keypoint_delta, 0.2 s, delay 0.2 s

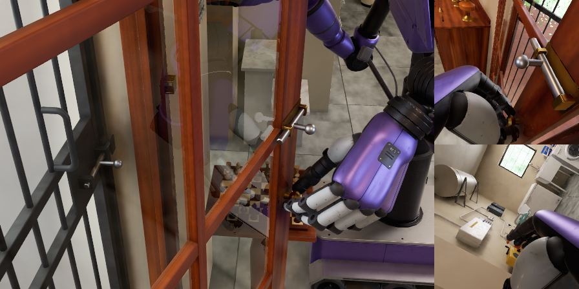R 12 539 1821, -51 -16 -84, -86 3 51, 168, tips 26 -18 216, 37 182 218, 7 183 219, -22 184 213, -49 181 180. L 157 675 833, -58 72 38, 29 -25 92, 17, tips 26 -59 217, 37 -108 221, 7 -96 217, -21 -97 213, -48 -101 191. Camera 1701, -1 55 84, 100 1 0

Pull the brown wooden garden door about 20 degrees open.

R500500500499501500499501501 L501500498500505488509497516t503482495i499519494m500501499r500500500l500499500
